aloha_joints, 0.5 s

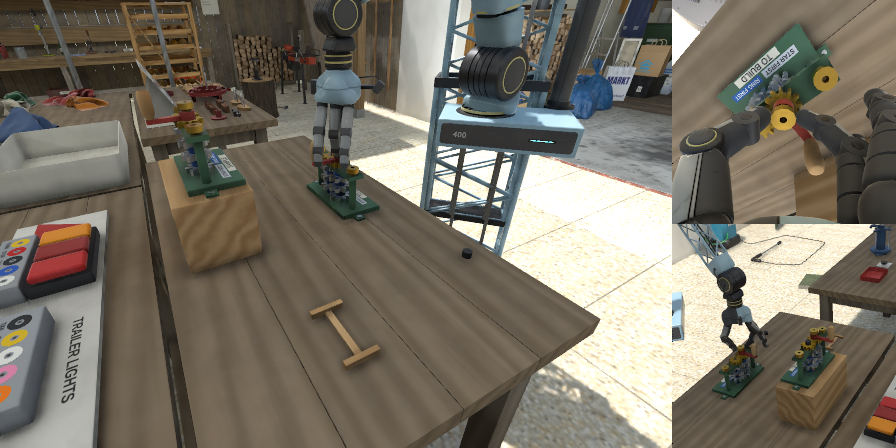R joints 37 13 -7 128 3 39 -54, 406 -327 161, 0 0 -100, 99 14 0, 27, tips 0 -27 176, 30 96 176, 0 24 178, -30 94 176. Torso joints 450. Base. Camera 1179 -36 436, -79 -31 -52, -36 93 -2
[0.646, 0.223, -0.124, 2.237, 0.046, 0.687, -0.945, 0.18, 0.000, -0.027, 0.176, 0.030, 0.096, 0.176, 0.000, 0.024, 0.178, -0.030, 0.094, 0.176, 0.450, 0.000, 0.000, 0.000]

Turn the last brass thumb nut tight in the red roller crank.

[0.759, 0.223, 0.002, 2.236, 0.000, 0.685, -1.669, 0.25, 0.000, -0.031, 0.176, 0.030, 0.122, 0.159, 0.000, 0.029, 0.178, -0.030, 0.121, 0.160, 0.450, 0.000, 0.000, 0.000]
